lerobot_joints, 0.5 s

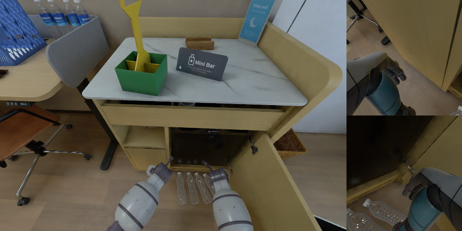R joints 29 7 -5 85 -21 -68 75, 546 -288 207, -9 15 -98, 46 -87 -18, 72, tips 21 12 153, 30 104 155, 6 104 154. L joints 34 12 -31 92 -15 -84 105, 540 113 257, -1 -26 -96, -34 -91 25, 72, tips 21 -12 153, 30 -104 154, 6 -104 155. Torso joints 251. Base. Head 3 49. Camera 264 4 1196, 66 3 -75, 5 -100 0
{"right_j1.pos": 29.3, "right_j2.pos": 6.5, "right_j3.pos": -5.2, "right_j4.pos": 85.4, "right_j5.pos": -20.8, "right_j6.pos": -67.9, "right_j7.pos": 74.8, "right_grip.pos": 61, "right_thumb_x.pos": 21.1, "right_thumb_y.pos": 11.7, "right_thumb_z.pos": 153.4, "right_index_x.pos": 29.8, "right_index_y.pos": 104.4, "right_index_z.pos": 154.7, "right_middle_x.pos": 5.5, "right_middle_y.pos": 104.5, "right_middle_z.pos": 154.5, "left_j1.pos": 33.8, "left_j2.pos": 11.7, "left_j3.pos": -30.6, "left_j4.pos": 92.4, "left_j5.pos": -15.1, "left_j6.pos": -83.6, "left_j7.pos": 104.9, "left_grip.pos": 61, "left_thumb_x.pos": 21.3, "left_thumb_y.pos": -11.6, "left_thumb_z.pos": 153.5, "left_index_x.pos": 30.1, "left_index_y.pos": -103.9, "left_index_z.pos": 154.5, "left_middle_x.pos": 5.7, "left_middle_y.pos": -104.1, "left_middle_z.pos": 154.6, "t1.pos": 251.5, "forward.pos": 0.0, "left.pos": 0.0, "turn_left.pos": 0.0, "pan.pos": 3.0, "tilt.pos": 48.6}

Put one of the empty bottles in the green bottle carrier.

{"right_j1.pos": 30.2, "right_j2.pos": 3.6, "right_j3.pos": -1.7, "right_j4.pos": 87.5, "right_j5.pos": -22.9, "right_j6.pos": -67.0, "right_j7.pos": 71.6, "right_grip.pos": 61, "right_thumb_x.pos": 21.3, "right_thumb_y.pos": 11.0, "right_thumb_z.pos": 153.3, "right_index_x.pos": 29.8, "right_index_y.pos": 104.5, "right_index_z.pos": 154.7, "right_middle_x.pos": 5.6, "right_middle_y.pos": 103.8, "right_middle_z.pos": 154.5, "left_j1.pos": 35.0, "left_j2.pos": 11.9, "left_j3.pos": -30.4, "left_j4.pos": 94.3, "left_j5.pos": -15.7, "left_j6.pos": -84.1, "left_j7.pos": 104.9, "left_grip.pos": 61, "left_thumb_x.pos": 21.4, "left_thumb_y.pos": -11.9, "left_thumb_z.pos": 153.2, "left_index_x.pos": 29.6, "left_index_y.pos": -103.8, "left_index_z.pos": 154.5, "left_middle_x.pos": 5.6, "left_middle_y.pos": -104.0, "left_middle_z.pos": 154.7, "t1.pos": 200.7, "forward.pos": -0.1, "left.pos": 0.0, "turn_left.pos": 0.0, "pan.pos": 3.0, "tilt.pos": 48.6}
